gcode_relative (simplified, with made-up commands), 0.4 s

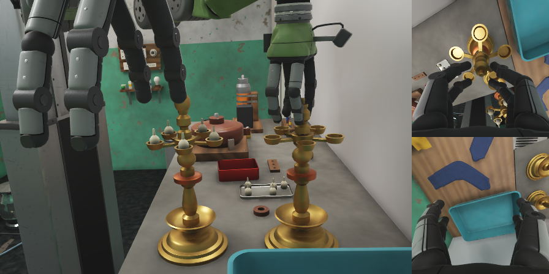R 385 -513 342, 0 0 -100, 0 100 0, 126, tips 18 -74 147, 18 74 147, -18 74 147, -18 -74 147. L 482 -121 252, 0 0 -100, -20 -98 0, 33, tips 19 25 147, 18 -25 147, -18 -24 146, -18 24 147. Base. Camera 540 -766 391, -31 91 -27, 95 31 -6

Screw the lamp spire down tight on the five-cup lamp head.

T2 G91 G1 X3.5 Y-14.0 Z0.5 A0.2 B0.0 C46.2 S33.5
